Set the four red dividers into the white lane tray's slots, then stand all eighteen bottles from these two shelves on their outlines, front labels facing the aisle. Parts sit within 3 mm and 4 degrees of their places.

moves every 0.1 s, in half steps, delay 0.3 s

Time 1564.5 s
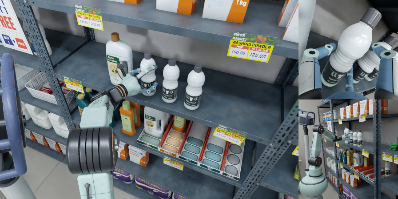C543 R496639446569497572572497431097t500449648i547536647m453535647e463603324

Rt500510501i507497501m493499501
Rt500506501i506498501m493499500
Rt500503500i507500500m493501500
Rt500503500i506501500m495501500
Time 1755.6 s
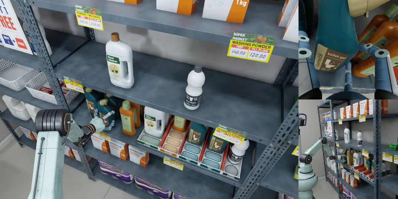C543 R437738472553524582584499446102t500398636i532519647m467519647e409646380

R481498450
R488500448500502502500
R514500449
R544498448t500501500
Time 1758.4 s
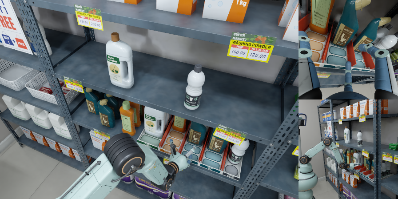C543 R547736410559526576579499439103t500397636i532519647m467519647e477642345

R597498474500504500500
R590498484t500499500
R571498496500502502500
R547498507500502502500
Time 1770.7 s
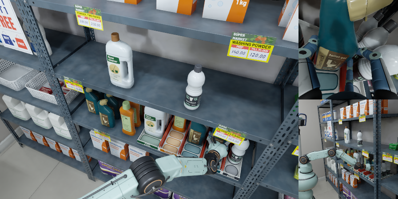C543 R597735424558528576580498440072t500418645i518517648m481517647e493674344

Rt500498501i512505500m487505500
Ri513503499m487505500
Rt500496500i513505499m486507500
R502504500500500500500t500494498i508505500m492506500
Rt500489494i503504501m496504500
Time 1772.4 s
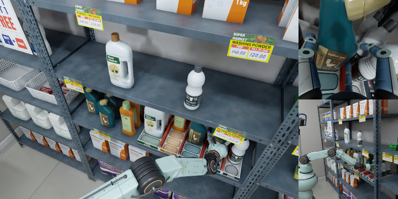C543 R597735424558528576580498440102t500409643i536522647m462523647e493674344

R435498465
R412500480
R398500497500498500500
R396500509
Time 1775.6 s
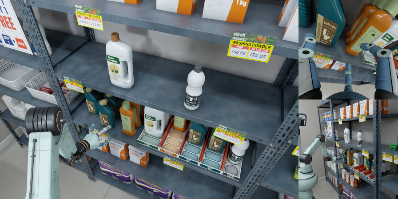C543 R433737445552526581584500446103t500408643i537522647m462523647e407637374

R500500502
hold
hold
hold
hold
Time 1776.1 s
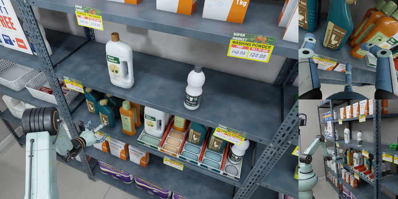C543 R428738449551526582585500447103t500408643i537522647m462523647e403638374

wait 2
R500502500t500499499i489493500m510493500
Rt500484489i488493501m512492501
Rt500478484i488493501m512492501
Ri488493499m512493499
Rt500490491m510494499
Rt500497497
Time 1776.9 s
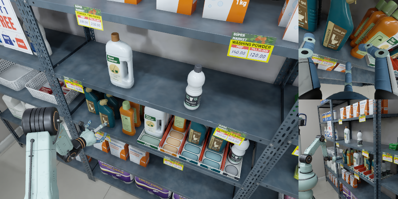C543 R428738449551526582585500447095t500405640i530518647m468519647e403639375

hold
Rt500500499i499499500
Rt500499499
hold
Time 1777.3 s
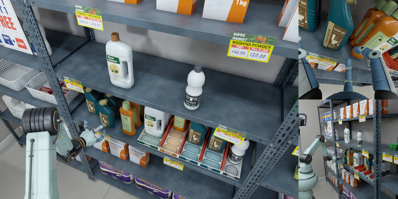C543 R428738449551526582585500447090t500386626i519511647m480511647e403639375

Rt500499499
hold
R502500502
R508498515
R517498532
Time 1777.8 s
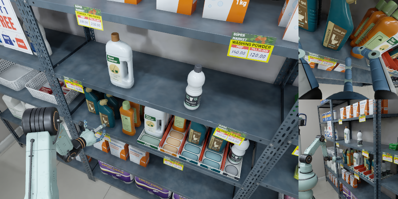C543 R428738449551526582585500447089t500385625i518510647m482511647e403639375

R523498545502502502500
R527498551
R527498551
R527498547
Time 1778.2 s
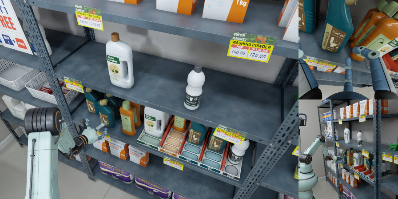C543 R431738454552526582584500446089t500385624i518510647m482511647e405639375

R526500541500500500500
R524500537
R521500532
R517500526
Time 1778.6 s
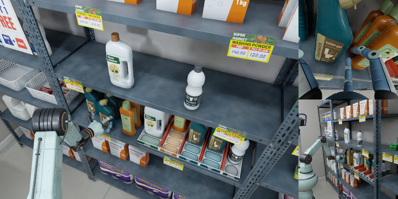C543 R437737465552526581584501446089t500385624i518510647m482511647e409642378

R508500515500500500500
hold
hold
hold
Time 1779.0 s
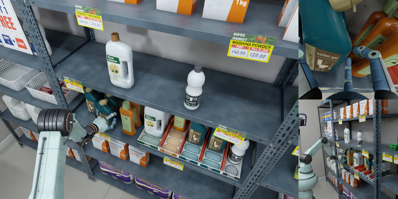C543 R441737471552526581584501446089t500385624i518510647m482511647e412645379

hold
Rt500532521
hold
Rt500533518
Rt500537511
Rt500540509i499496499m500492498
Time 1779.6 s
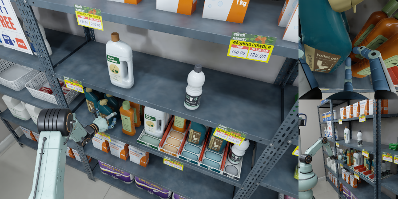C543 R441737471552526581584501446085t500390629i518510647m482511647e412645379

Rt500540507i499490498m500485497
Rt500538505i498481496m504480495
Rt500534505i494478494m507478494
Rt500530505i493478493m507478493
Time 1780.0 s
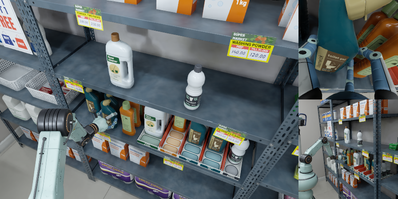C543 R441737471552526581584501446074t500419645i519519648m481520648e412645379

hold
hold
R502498500
R502494500
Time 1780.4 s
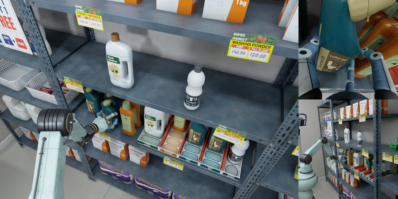C543 R441737471552526581584501446074t500422645i519520648m482522648e412645379

R502488500
R500480500
R498474500500500500500
R498470500
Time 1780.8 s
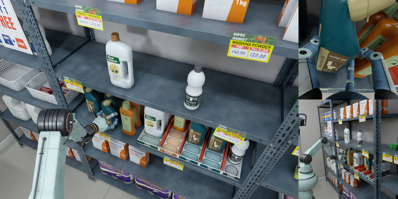C543 R441737471552526581584501446073t500422645i518520648m481522648e412645379

R498478500
hold
hold
hold
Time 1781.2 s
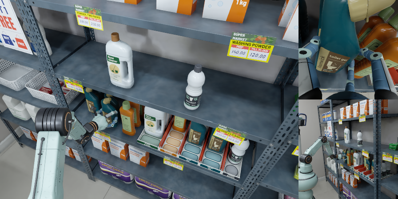C543 R441732471553526581584500446074t500422645i518520648m481522648e412641377

R505496476
R514494449
R524492428
R533492415
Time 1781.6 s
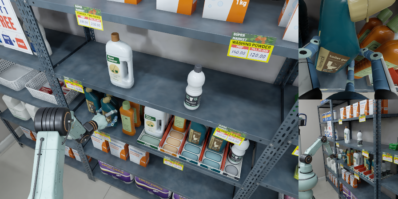C543 R441731471552526581584500446074t500422645i518520648m481522648e412641377

R545492416
R559494424502500500500
R576494434
R587492439500500500500
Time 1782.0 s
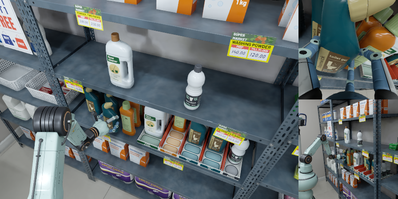C543 R445731460552526581584500446074t500422645i518520648m481522648e415635372

R589492443
R584494451
R579494458
R573494462
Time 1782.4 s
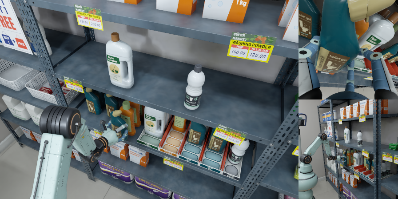C543 R462729442552526582585500447073t500422645i518520647m481522648e426630367

R571496461
R572496464502500500500
R576498464
R579498462
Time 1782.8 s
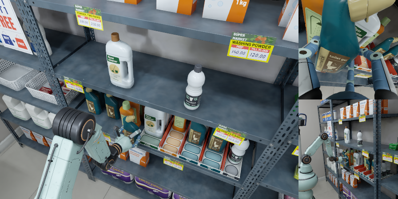C543 R479728432552526582585500447074t500422645i518520647m481522648e439628361

R579498462500500500500
R577496462
R577498462
R576498464
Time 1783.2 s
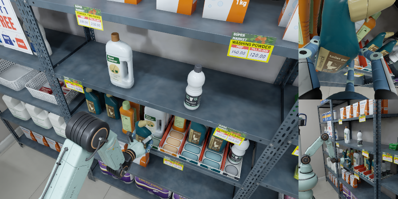C543 R496728424551525582585500447074t500422645i518520647m481522648e450629356

R579496462
R583496461
R583498459502498502500
R583498459
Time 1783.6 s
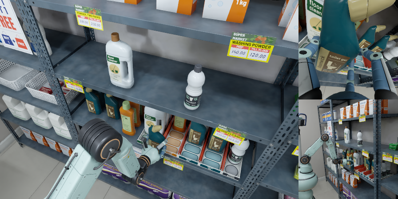C543 R513728415551526582585500447074t500422645i518520647m481522648e461630349

R585496459500500500500
R585496459
R589496457
R591496458
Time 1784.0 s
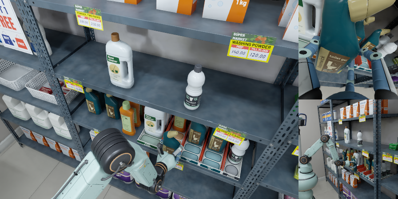C543 R531728407550525583585500448074t500422645i518520647m481522648e471632340

R589496459
R589496463
R586494471
R579494478
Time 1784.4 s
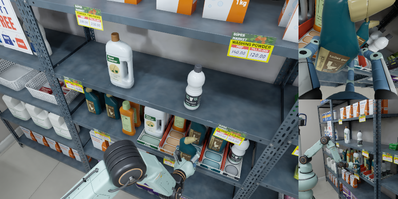C543 R551728397550526582585499448074t500422645i518520647m481522648e479636333

R569494493502502500500
R559494509
R552492524
R544490537500504500500
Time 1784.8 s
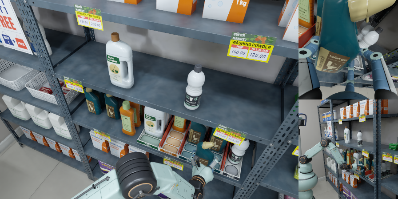C543 R570727391551526582585499448074t500422645i518520647m481522648e487643327

R536488554
R529490564502504500500
R524508557
R517524548
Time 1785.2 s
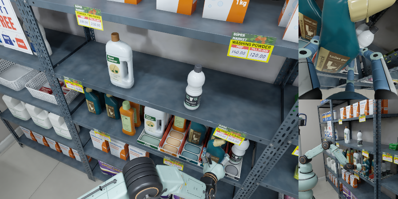C543 R582726394551526582585499447074t500422645i518520647m481522648e491650328

R512532536
R509530527
R504516515
R500504504
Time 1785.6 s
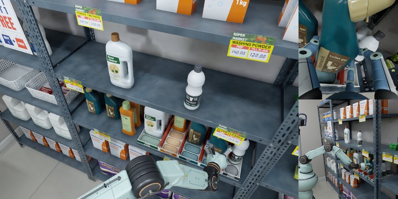C543 R589728407553525581584499445074t500422645i518520647m481522648e492658334

hold
hold
hold
hold
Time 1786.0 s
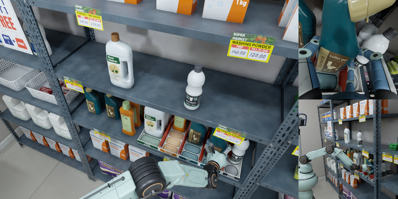C543 R591733411553525581584499445074t500422645i518520647m481522648e494663337

hold
hold
hold
R498496500
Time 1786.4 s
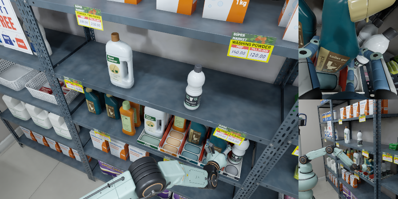C543 R590733411553525581584499445074t500422645i518520647m481522648e494663337

hold
hold
hold
R502502504500496500500
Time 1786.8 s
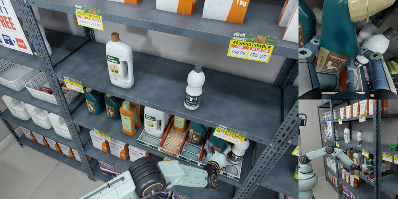C543 R590733411553525581584499445074t500422645i518520647m481522648e494663337

R505506509502494500500
R507508509502496502500
R503508506
R500502504
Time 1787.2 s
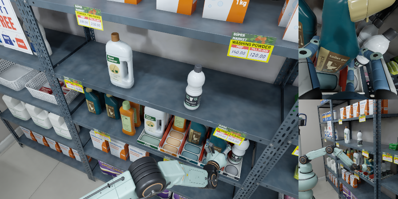C543 R590733412552525581584499446074t500422645i518520647m481522648e494664337

hold
hold
hold
hold
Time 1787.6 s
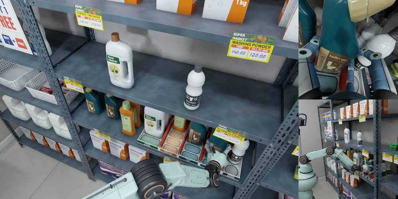C543 R591735413551525582585500448074t500422645i518520647m481522648e495667337

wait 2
R502500500500498500500
R502502500
R500502498
R500500498
R500500500
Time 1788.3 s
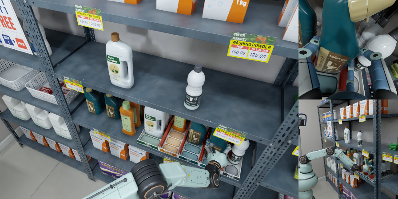C543 R592735413550525583586499448074t500422645i518520647m481522648e495668337

hold
hold
Rt500497501i505499500m495499500
Rt500492499i513507501m487507500
Rt500492498i513506500m487506499
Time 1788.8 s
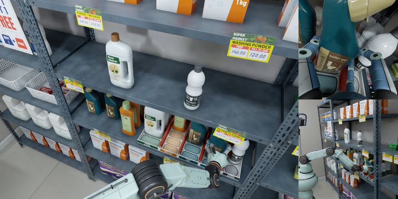C543 R592736413550525583586499448074t500422645i518520647m481522648e495669337

R498500498500500500500t500489496i514507500m486506500
R500504500t500488495i514508499m491505500
Ri510502499m495499500
R500502500t500495497i506498499m498495500
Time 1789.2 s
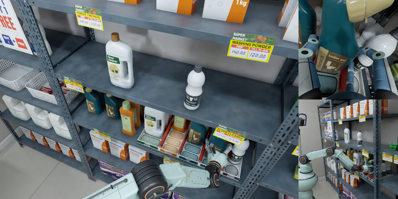C543 R592735413550525583586499448091t500414644i527524648m472526647e495668337

Rt500500499i502495500m499493500
Rt500502501i501496500
Rm499497499
Rt500502501i501498499
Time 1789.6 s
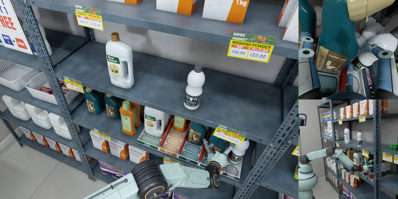C543 R592736413550525583586499448111t500402639i539528647m464527647e495669337

hold
R500498498m499498499
R499496488m499497499
R499494476m499497500
R494494467m500500501
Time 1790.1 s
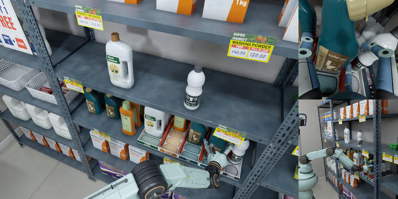C543 R592736413550525583586499448107t500405640i540524646m463523647e495669337

R486498464
R483500470
R486500478m501501500
R493500487
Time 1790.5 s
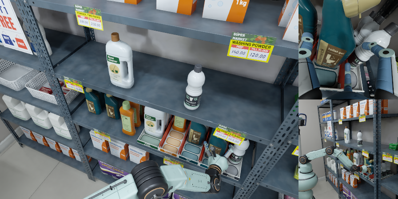C543 R591735408550525583586499448107t500405640i541524646m462520647e495666335

hold
hold
hold
hold
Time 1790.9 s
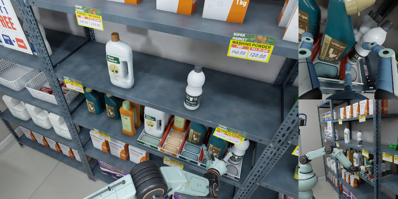C543 R588735403550525583586499448107t500405640i541524646m463522647e495662333

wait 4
R500502502
hold
hold
hold
R477500506
R452500513
R433498521
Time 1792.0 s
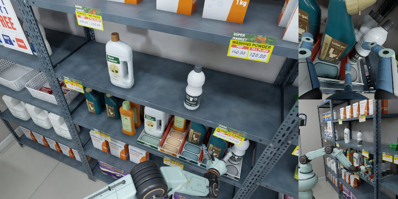C543 R588735404550525583586499448107t500405640i541524646m463522647e495662333

R421500526
R415502527
R413500527500500500500
R411500526
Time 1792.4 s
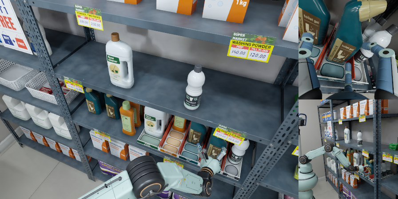C543 R579735406550525583586499448107t500405640i541524646m463522647e492657335

R411502526
R406502528500500500500
R402500532
R404500530
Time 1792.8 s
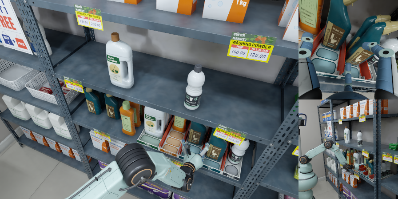C543 R559735412550525583586499448107t500405640i541524646m463522647e484648341

R410502528
R410502528500502500500
R408502528
R402502530
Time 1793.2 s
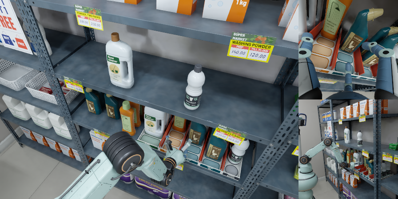C543 R538736419551525583585499448107t500405640i541524646m463522647e475642348

R398502531
R402502530
R404502530
R402504532
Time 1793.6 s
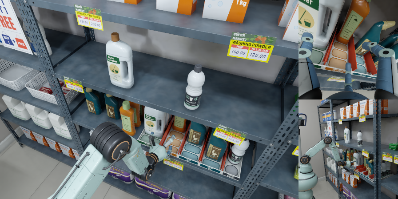C543 R518736425551525582585500447107t500405640i541524646m463522647e464639356

R400504533500502502500
R400502533
R400502535
R403502540
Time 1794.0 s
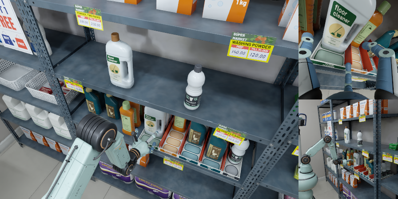C543 R496736432551525582585500447107t500405640i541524646m463522647e451637364

R401502541500502500500
R399504543
R402504546
R406502548500502500500
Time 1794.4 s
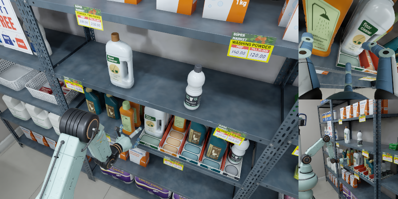C543 R474737440552525582584500446107t500405640i541524646m463522647e436637370

R406500550
R414502555500502500500
R425502560
R450500555
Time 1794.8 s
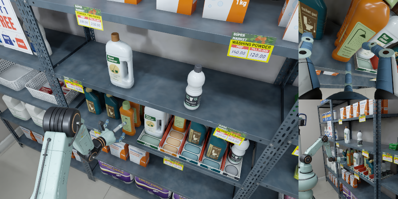C543 R452738451553525581583500445107t500405640i541524646m463522647e419639375

R473500543498500500500
R489500523
hold
hold
